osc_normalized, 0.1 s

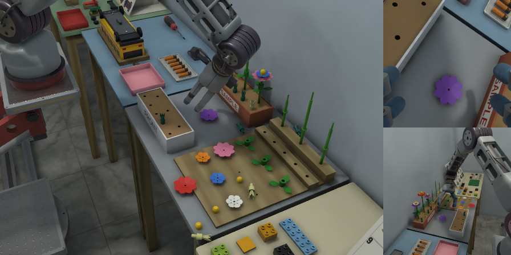R 697 -310 126, -4 58 -81, 83 48 30, 97, tips 18 -57 147, 18 56 147, -18 56 147, -18 -56 147. Base. Camera 282 -1105 734, 33 69 -64, 90 -43 0

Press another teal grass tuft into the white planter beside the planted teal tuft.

[0.063, 0.000, -0.020, -0.042, -0.095, 0.162, -0.59, 0.000, 0.000, 0.000, 0.000, 0.000, 0.000, 0.000, 0.000, 0.000, 0.000, 0.000, 0.000, 0.000, 0.000, 0.000]
